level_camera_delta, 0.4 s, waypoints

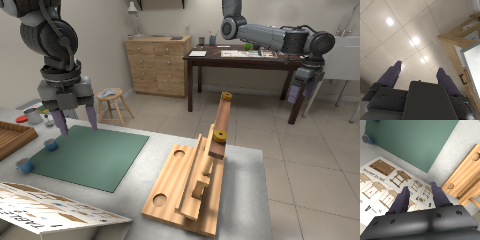R -265 251 357, -11 99 1, 91 9 40, 56. L 488 345 659, 0 100 0, -87 0 -49, 94. Base. Camera 513, -2 56 83, 100 4 0

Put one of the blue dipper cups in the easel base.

R369555537501478495500 L500500500500500500500 B500500500
